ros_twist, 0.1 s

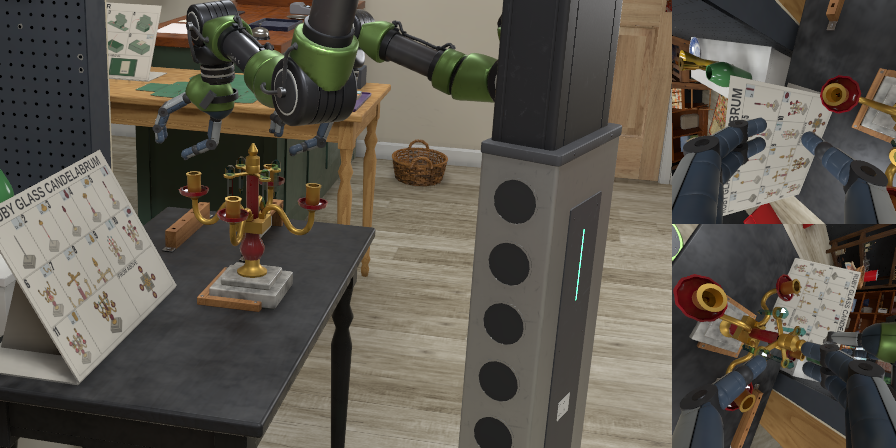R 438 -94 1046, 38 65 -65, 29 59 76, 37, tips 0 -28 145, 12 26 147, -12 27 146. L 580 55 1041, 55 23 -81, -68 -44 -59, 37, tips 0 27 145, 12 -27 147, -12 -27 147. Base. Camera -648 1371 1491, 52 -79 -32, -83 -56 3

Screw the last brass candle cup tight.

right_twist: {linear: {x: -0.051, y: 0.013, z: -0.005}, angular: {x: -0.36, y: -0.24, z: 1.26}}
right_gripper: {position: 0.037}
right_thumb: {thumb_x: 0.000, thumb_y: 0.000, thumb_z: 0.000}
right_index: {index_x: 0.000, index_y: 0.000, index_z: 0.000}
right_middle: {middle_x: 0.000, middle_y: 0.000, middle_z: 0.000}
left_twist: {linear: {x: 0.011, y: -0.022, z: 0.000}, angular: {x: -0.23, y: 0.13, z: 1.26}}
left_gripper: {position: 0.037}
left_thumb: {thumb_x: 0.000, thumb_y: 0.000, thumb_z: 0.000}
left_index: {index_x: 0.000, index_y: 0.000, index_z: 0.000}
left_middle: {middle_x: 0.000, middle_y: 0.000, middle_z: 0.000}
cmd_vel: {linear: {x: 0.000, y: 0.000}, angular: {z: 0.00}}
